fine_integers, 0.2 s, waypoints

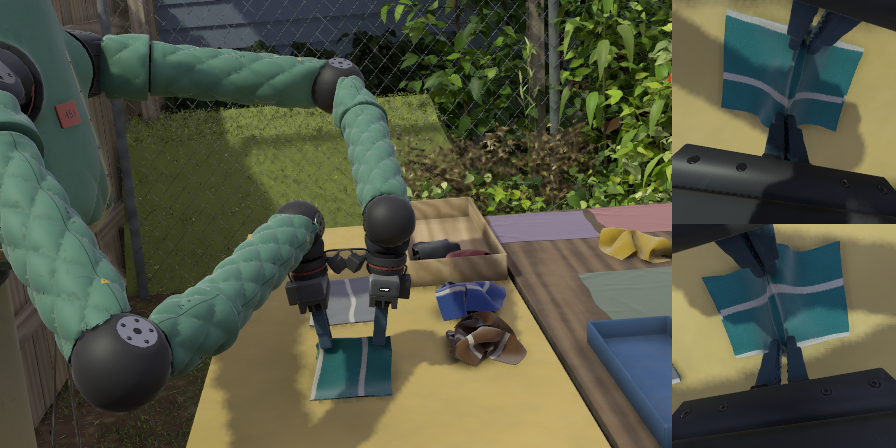R 580 -131 65, 14 -1 -99, 0 -100 1, 9. L 673 -131 65, -14 0 -99, -1 100 0, 3. Base. Camera 711 -1589 679, -6 96 -27, 100 4 -8
58013,-13149,6496,31279,69,2247,880,67324,-13127,6499,90,-29980,-15,253,0,0,0

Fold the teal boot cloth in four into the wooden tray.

58059,-13128,8943,31278,69,2245,594,67268,-13072,8933,218,-30051,10,0,0,1,2
